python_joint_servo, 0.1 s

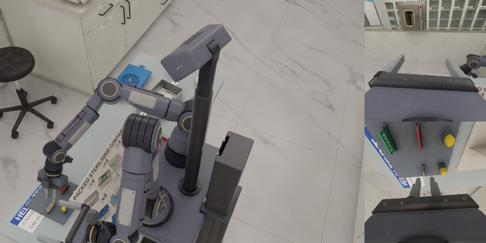R joints -17 84 39 66 -56 45 -23, 474 240 80, 0 40 -92, -100 1 0, 24. L joints 93 -21 -8 144 87 89 32, 249 416 418, 99 15 -7, 14 -98 -10, 110. Torso joints 572. Base. Camera -220 701 1421, 22 -61 -76, -91 -40 6
right.servo_j([-0.289, 1.473, 0.686, 1.157, -0.979, 0.786, -0.407])
right.gripper.move(0.024)
left.servo_j([1.625, -0.374, -0.135, 2.509, 1.511, 1.548, 0.562])
left.gripper.move(0.110)
torso.move(0.572)
base.move(0.000, 0.000, 0.000)

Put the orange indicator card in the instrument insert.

right.servo_j([-0.295, 1.489, 0.683, 1.140, -0.979, 0.783, -0.411])
